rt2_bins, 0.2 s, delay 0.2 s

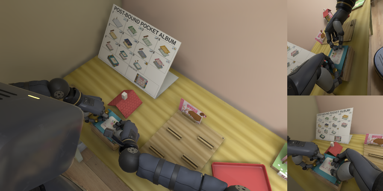R 405 103 89, 8 70 -71, 100 -9 2, 8, tips 15 35 124, 23 58 126, 6 59 125, -10 40 66, -21 39 60. L 416 197 66, 0 0 -100, -48 87 0, 3, tips 23 -34 105, 18 -60 107, 7 -44 64, -10 -41 57, -22 -40 52. Base. Camera 61 -177 896, 54 26 -80, 45 -89 2

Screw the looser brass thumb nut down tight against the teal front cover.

0 128 128 128 128 128 128 229 128 128 128 128 128 128 128 128 128 128 128 128 128 128 128 128 128 128 128 127 124 255 128 128 128 128 128 128 128 128 128 128 127 127 128 128 128 128 128 128
